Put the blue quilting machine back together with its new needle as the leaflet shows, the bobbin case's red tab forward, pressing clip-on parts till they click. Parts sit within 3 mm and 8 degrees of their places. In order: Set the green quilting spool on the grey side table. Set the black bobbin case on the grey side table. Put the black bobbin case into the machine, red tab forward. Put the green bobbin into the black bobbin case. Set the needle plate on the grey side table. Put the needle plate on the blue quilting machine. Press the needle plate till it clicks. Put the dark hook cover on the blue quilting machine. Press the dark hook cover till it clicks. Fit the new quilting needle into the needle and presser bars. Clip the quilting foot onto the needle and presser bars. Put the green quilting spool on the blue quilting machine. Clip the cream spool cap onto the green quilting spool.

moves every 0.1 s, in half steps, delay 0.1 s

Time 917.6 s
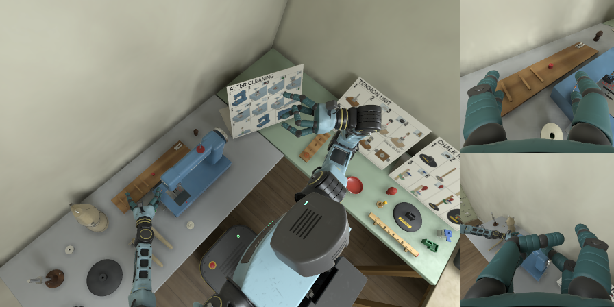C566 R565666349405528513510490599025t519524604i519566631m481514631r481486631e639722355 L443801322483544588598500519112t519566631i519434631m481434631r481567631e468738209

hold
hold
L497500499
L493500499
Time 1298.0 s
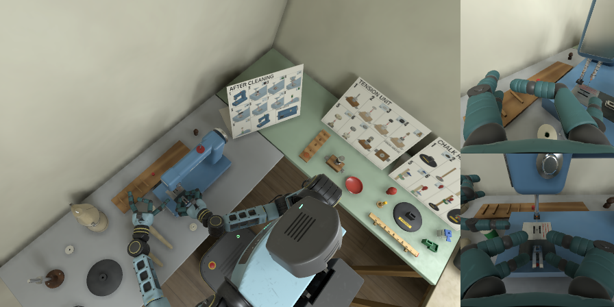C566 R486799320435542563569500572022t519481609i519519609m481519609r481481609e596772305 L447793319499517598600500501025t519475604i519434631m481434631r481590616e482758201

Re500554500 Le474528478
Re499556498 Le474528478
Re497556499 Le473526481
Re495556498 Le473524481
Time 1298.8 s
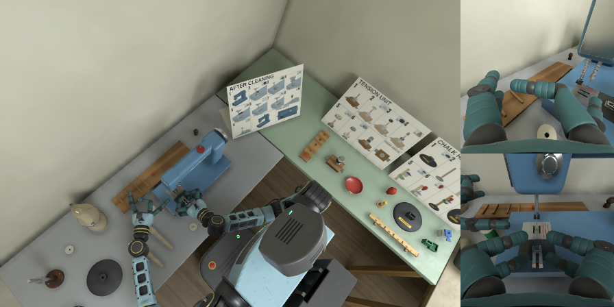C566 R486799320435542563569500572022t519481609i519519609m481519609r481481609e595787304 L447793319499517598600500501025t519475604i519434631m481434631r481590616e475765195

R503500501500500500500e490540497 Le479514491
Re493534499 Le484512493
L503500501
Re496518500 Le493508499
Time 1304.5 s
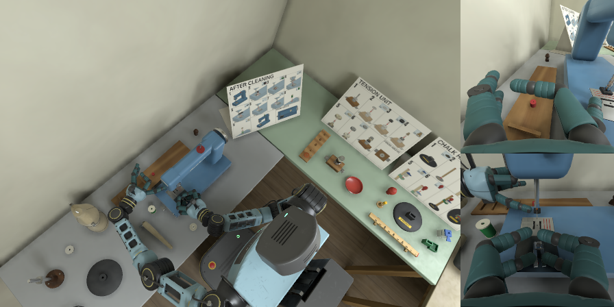C566 R485803321434543561568500573009t519484623i519509615m481514610r481491610e594796304 L447800345546512588589500454025t519475604i519434631m481434631r481590616e470767243

Rt500490506i500505505
Ri500505505
Rt500496502i500505504
Ri500505505
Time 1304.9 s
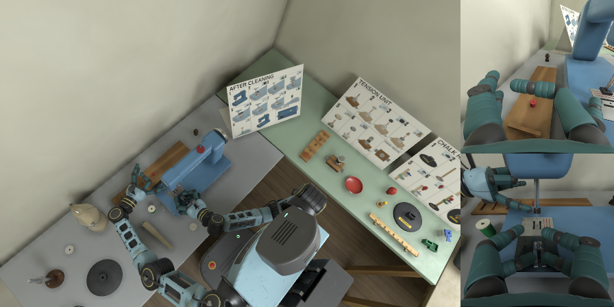C566 R485803321434543561568500573026t519472631i519514621m481514610r481491610e594796304 L447800345546512588589500454025t519475604i519434631m481434631r481590616e470767243

Ri500505504
Ri500505504
Ri500505503
Ri500505503
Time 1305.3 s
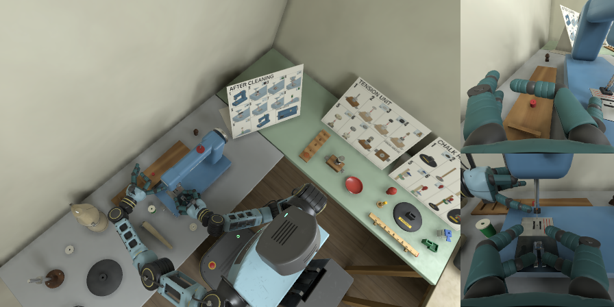C566 R485803321434543561568500573032t519472631i519520626m481514610r481491610e594796304 L447800345546512588589500454025t519475604i519434631m481434631r481590616e470767243

R502502499i500505503
R502498499i500505503
R500494500i500505503
R498490501501500502500
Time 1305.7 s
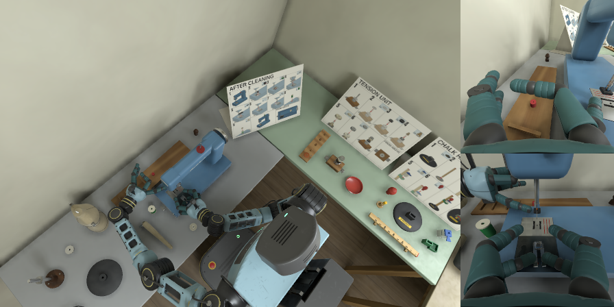C566 R485803321434543561568500573038t519472631i519526629m481514610r481491610e594796304 L447800345546512588589500454025t519475604i519434631m481434631r481590616e470767243

R495488504500500500500
R493490509496500495500m500495497
R493494509493500492500
hold
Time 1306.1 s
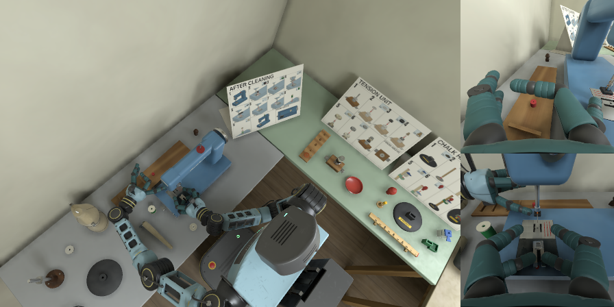C566 R484802322434544561568500573041t519472631i519528631m481514610r481490610e593796304 L447800345546512588589500454025t519475604i519434631m481434631r481590616e470767243

hold
hold
hold
hold
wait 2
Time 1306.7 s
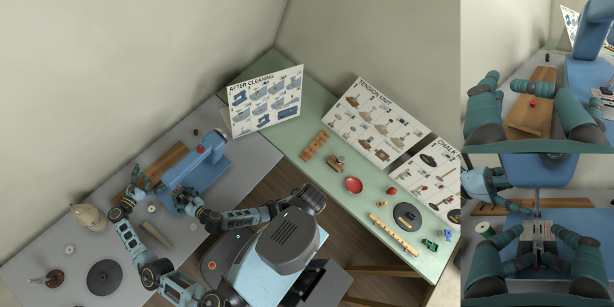C566 R483802322435547560568500573041t519472631i519528631m481514610r481490610e592796304 L447800345546512588589500454025t519475604i519434631m481434631r481590616e470767243

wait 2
R494500507501504497500
R485502510501508493500
R478502515501512493500
R477502518500510496500
R478502520
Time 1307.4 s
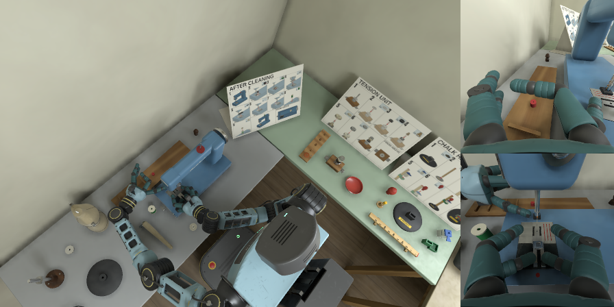C566 R481802324439548563571498570041t519472631i519528631m481514610r481490610e587795303 L447800345546512588589500454025t519475604i519434631m481434631r481590616e470767243

R480500521500504500500
R487498516
hold
hold
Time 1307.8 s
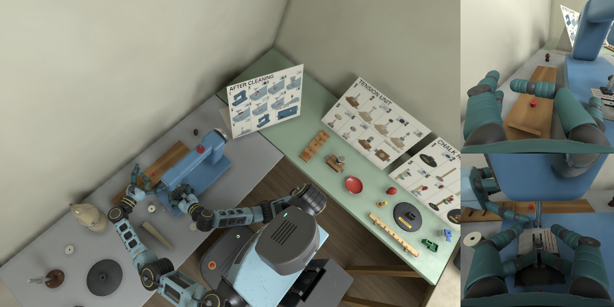C566 R478803327441549564573497569041t519472631i519528631m481514610r481490610e584794303 L447800345546512588589500454025t519475604i519434631m481434631r481590616e470767243

hold
hold
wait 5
Rt500484500
Rt500474500
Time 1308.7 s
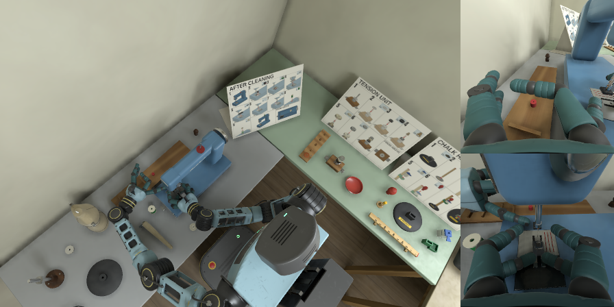C566 R477803327441549564573497569041t519471631i519528631m481514610r481490610e584794303 L447800345546512588589500454025t519475604i519434631m481434631r481590616e470767243

Rt500474500
Rt500474496
Rt500474492
Rt500477492
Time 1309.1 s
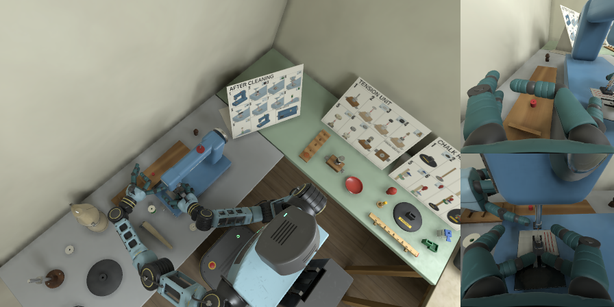C566 R477803327441549564573497569073t519439630i519528631m481514610r481490610e584794303 L447800345546512588589500454025t519475604i519434631m481434631r481590616e470767243

Rt500482493
Rt500487494
Rt500488493
hold
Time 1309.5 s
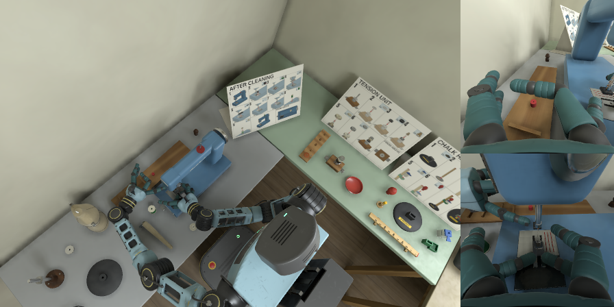C566 R477803327441549564573497569097t519416621i519528631m481514610r481490610e584794303 L447800345546512588589500454025t519475604i519434631m481434631r481590616e470767243

hold
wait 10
R496500506
R491500510
R486498514
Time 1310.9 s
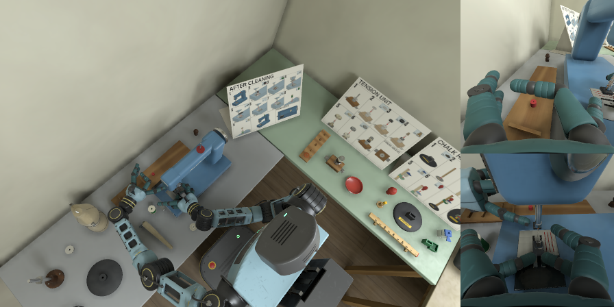C566 R477803327441549564573497569103t519409616i519528631m481514610r481490610e583794303 L447800345546512588589500454025t519475604i519434631m481434631r481590616e470767243

R485498517
R485498517
R486498514
R488496513e484494519
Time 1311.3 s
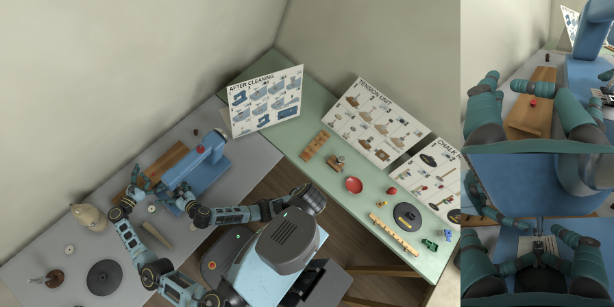C566 R475803330441549564573497569103t519409616i519528631m481514610r481490610e581794304 L447800345546512588589500454025t519475604i519434631m481434631r481590616e470767243

R489494511e484494524
R493494509
R495494509
hold
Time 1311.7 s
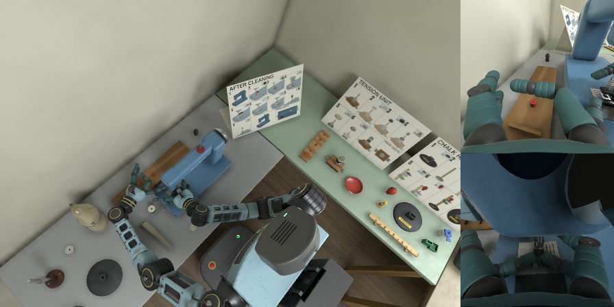C566 R472802332441549565573497569103t519409616i519528631m481514610r481490610e579793307 L447800345546512588589500454025t519475604i519434631m481434631r481590616e470767243

R501496502
hold
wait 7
R502496499
R500494500
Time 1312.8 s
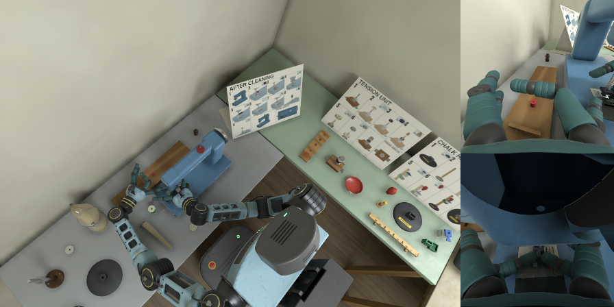C566 R472802332441549564573497569103t519409616i519528631m481514610r481490610e578793307 L447800345546512588589500454025t519475604i519434631m481434631r481590616e470767243

hold
hold
R503496501
hold
R504496500
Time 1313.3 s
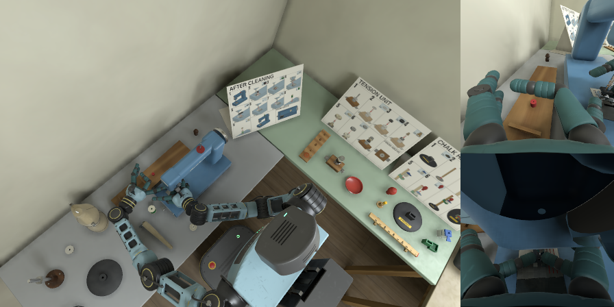C566 R472801332441549564573497569103t519409616i519528631m481514610r481490610e578792307 L447800345546512588589500454025t519475604i519434631m481434631r481590616e470767243

hold
hold
hold
R500498500
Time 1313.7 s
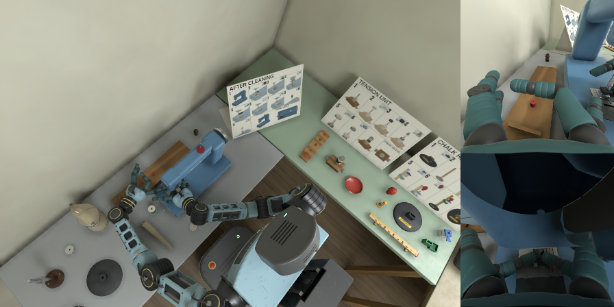C566 R472801332441549564573497569103t519409616i519528631m481514610r481490610e578792307 L447800345546512588589500454025t519475604i519434631m481434631r481590616e470767243

hold
hold
hold
hold
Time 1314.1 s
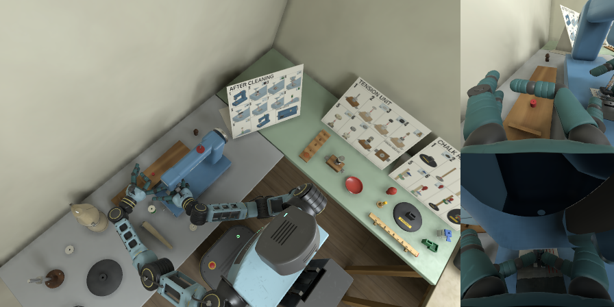C566 R472801332441549564573497569103t519409616i519528631m481514610r481490610e578792307 L447800345546512588589500454025t519475604i519434631m481434631r481590616e470767243

R503498501
R503496501
hold
hold
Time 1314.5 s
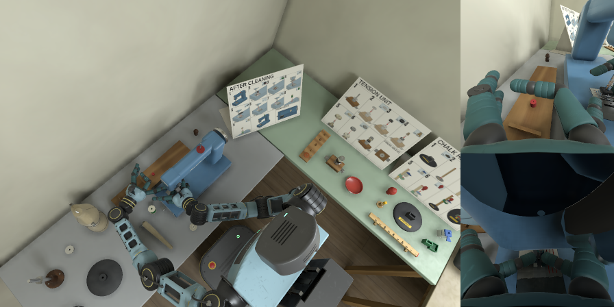C566 R472800332441549564573497569103t519409616i519528631m481514610r481490610e578792307 L447800345546512588589500454025t519475604i519434631m481434631r481590616e470767243

hold
hold
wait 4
L510502504
L515506509498500501500
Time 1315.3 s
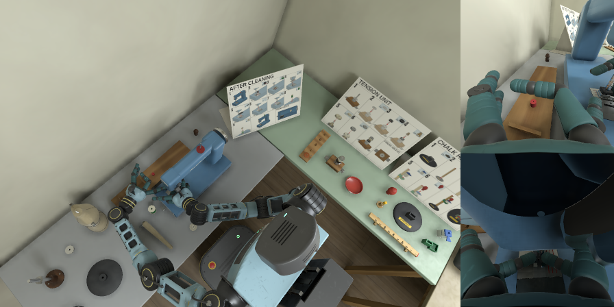C566 R472800332441549564573497569103t519409616i519528631m481514610r481490610e578792307 L447800345546512588589500454025t519475604i519434631m481434631r481590616e470767243

L521506513
L521506515
L520504511
L517502504
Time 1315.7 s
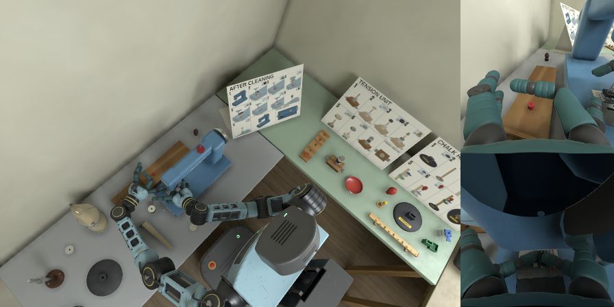C566 R472800332441549564573497569103t519409616i519528631m481514610r481490610e578792307 L450801347546513588589500454025t519475604i519434631m481434631r481590616e471768244

L513500499
L511500495
hold
L506498498
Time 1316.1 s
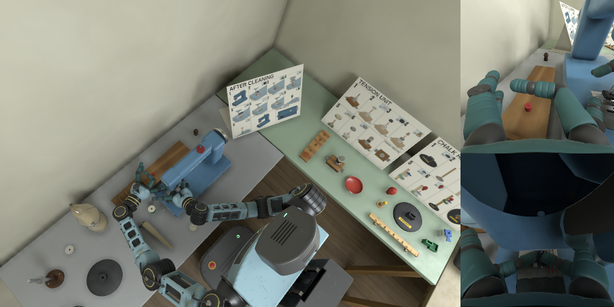C566 R472800332441549564573497569103t519409616i519528631m481514610r481490610e578792307 L451801347546513588589500454025t519475604i519434631m481434631r481590617e471769242

Lr500500501
Lr500499502
hold
Lr500501500
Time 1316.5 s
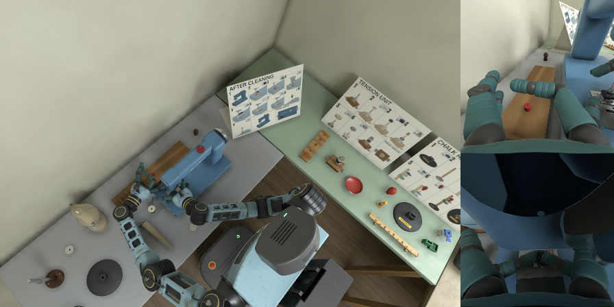C566 R472800332441549564573497569103t519409616i519528631m481514610r481490610e578792307 L451801347546513588589500454025t519475604i519434631m481434631r481589618e471769242

hold
Lr500502498
Lr500506495
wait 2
Lr500504496
hold
L505498496r500503497
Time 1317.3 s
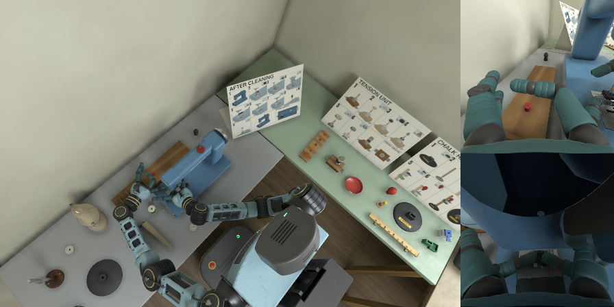C566 R472800332441549564573497569103t519409616i519528631m481514610r481490610e578792307 L451801347546513588589500454025t519475604i519434631m481434631r481591617e471769242

Lr500501499
L507498495r500500499
L507498495
Lr500499500
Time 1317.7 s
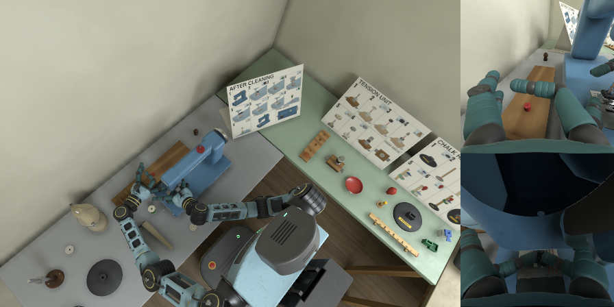C566 R472800332441549564573497569103t519409616i519528631m481514610r481490610e578792307 L451801347546513588589500454025t519475604i519434631m481434631r481590617e471770241

Lr500502499
Lr500506496
Lr500507494
Lr500509491
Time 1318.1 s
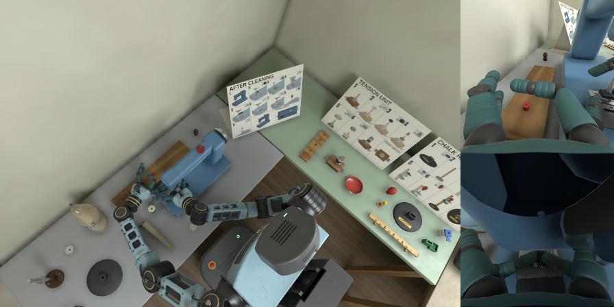C566 R472800332441549564573497569103t519409616i519528631m481514610r481490610e578792307 L452802347546513588589500454025t519475604i519434631m481434631r481590617e471770241

Lr500505495
Lr500501499
hold
Lr500499501
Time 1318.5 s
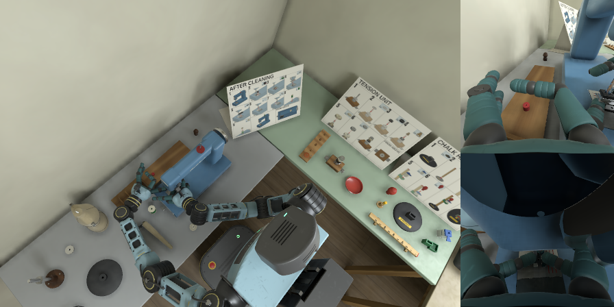C566 R472800332441549564573497569103t519409616i519528631m481514610r481490610e578792307 L452802347546513588589500454025t519475604i519434631m481434631r481593614e471770241

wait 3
L502496499
L504494498
hold
L504494498
Lr500500499
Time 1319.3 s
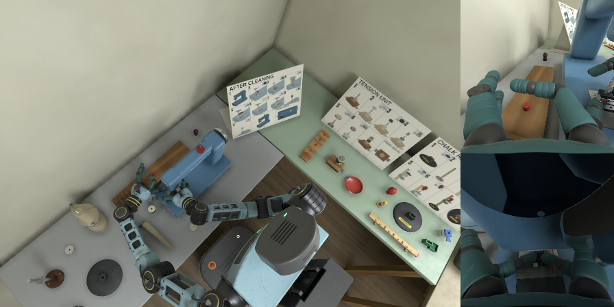C566 R472800332441549564573497569103t519409616i519528631m481514610r481491610e578792307 L452801346546513588589501454025t519475604i519434631m481434631r481592615e471770240

hold
Lr500499500
Lr500497502
Lr500499500
L503496501r500503498
